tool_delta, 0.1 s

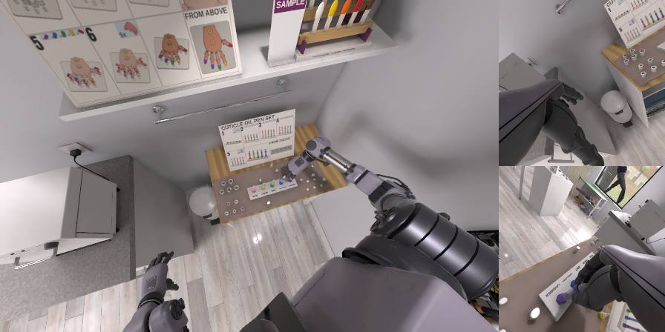R 241 840 312, 0 100 0, -81 0 -58, 12, tips 15 31 125, 21 58 126, 5 59 126, -11 40 66, -27 37 59. L -290 731 -113, 0 100 0, 41 0 -91, 96, tips 15 12 123, 26 -105 124, 5 -106 125, -16 -106 122, -40 -102 103. Base. Camera 960, 0 92 40, 100 0 0

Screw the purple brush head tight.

R500500500500500502488t502518494i499492497m500493496r500500497l500500498 L500500500t500500500 B500500500
